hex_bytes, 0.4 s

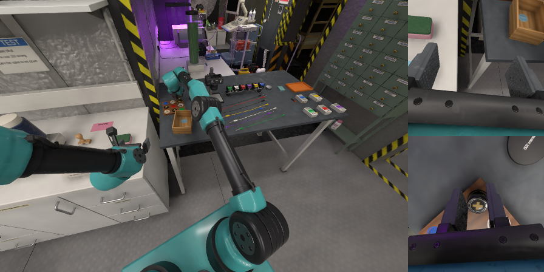R -182 558 888, 12 88 46, 96 1 -28, 29. L -294 455 361, -8 39 92, 100 0 9, 94. Camera 604, 0 75 66, 100 0 0

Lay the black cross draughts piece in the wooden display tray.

7B6800872800800800C07800800800800800800000
